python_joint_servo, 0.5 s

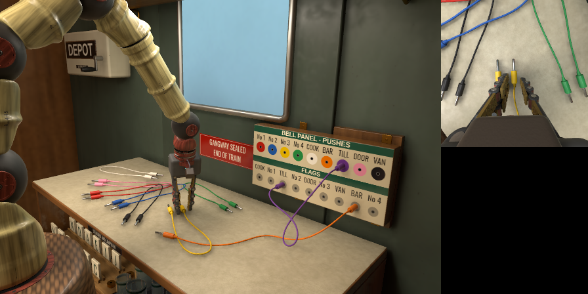R joints -23 8 38 99 21 30 -77, 499 252 29, 3 21 -98, 99 -13 0, 28. Torso joints 190. Base. Camera 156 -710 486, 43 87 -25, 90 -44 1
arm.servo_j([-0.399, 0.144, 0.664, 1.721, 0.367, 0.524, -1.349])
arm.gripper.move(0.028)
torso.move(0.190)
base.move(0.000, 0.000, 0.000)

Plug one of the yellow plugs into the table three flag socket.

arm.servo_j([-0.398, 0.159, 0.673, 1.712, 0.374, 0.513, -1.359])
arm.gripper.move(0.000)
